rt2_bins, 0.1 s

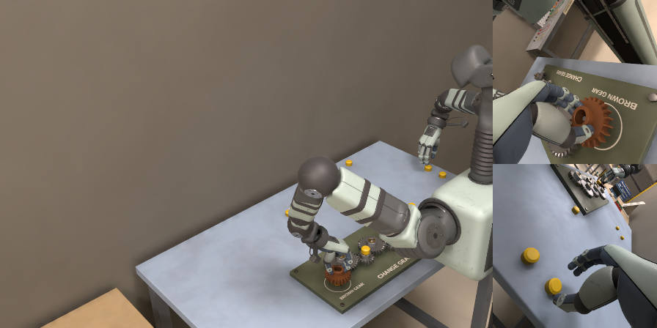R 501 -443 47, -1 0 -100, -11 99 0, 40, tips 12 13 104, 20 66 105, 5 66 105, -8 34 55. L 303 232 65, -2 -1 -100, 36 93 -2, 24, tips 13 -20 104, 20 -57 105, 5 -56 105, -8 -37 47. Base. Camera -586 1197 1209, 68 -52 -52, -63 -77 -6

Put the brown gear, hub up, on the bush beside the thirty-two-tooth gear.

0 128 128 128 128 128 128 130 128 128 128 128 128 128 128 128 128 128 128 128 128 128 127 128 128 127 224 128 128 128 128 128 128 128 128 128 128 128 128 128 128 128
